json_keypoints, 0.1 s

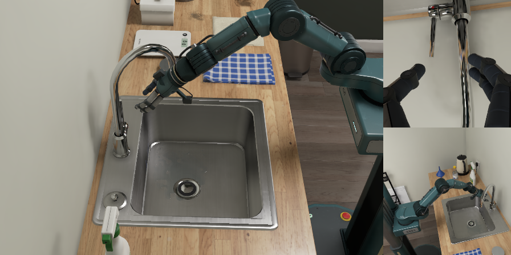R 751 47 1109, 71 -6 -70, 9 100 0, 51, tips 0 -33 121, 10 31 124, -10 33 124. Camera 608 1094 2031, 0 -71 -70, -100 -2 2
{"arm": {"points": [666.3, 55.2, 1193.1, 747.8, 12.0, 1108.5, 754.3, 82.8, 1108.5], "thumb": [0.0, -33.5, 120.6], "index": [9.7, 30.9, 123.9], "middle": [-9.7, 33.2, 124.3]}}

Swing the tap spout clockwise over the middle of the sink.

{"arm": {"points": [651.1, 63.1, 1219.6, 728.9, 23.0, 1130.6, 733.4, 91.7, 1130.1], "thumb": [0.0, -32.4, 121.0], "index": [9.7, 31.5, 124.4], "middle": [-9.7, 30.6, 124.2]}}
